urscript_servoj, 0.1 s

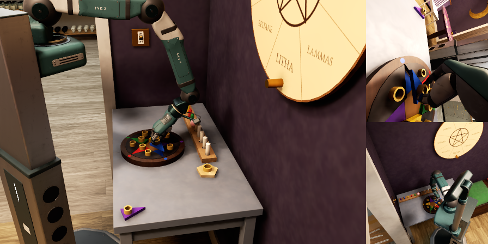R joints 39 85 77 61 139, 342 -213 67, 8 44 -89, -99 12 -3, 12, tips 15 28 124, 15 65 126, 6 44 63. Torso joints 895. Base. Camera -519 -1061 782, 68 56 -46, 64 -77 1
servoj([0.6776, 1.4881, 1.3404, 1.0638, 2.4248])
rq_move(223)
set_thumb([0.015, 0.028, 0.124])
set_index([0.015, 0.065, 0.126])
set_middle([0.006, 0.044, 0.063])
set_torso([0.895])
set_base([0.000, 0.000, 0.0000])

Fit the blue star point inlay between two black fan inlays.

servoj([0.6795, 1.5074, 1.3207, 1.0658, 2.4292])
rq_move(255)
set_thumb([0.016, 0.036, 0.122])
set_index([0.016, 0.057, 0.124])
set_base([0.000, 0.000, 0.0002])
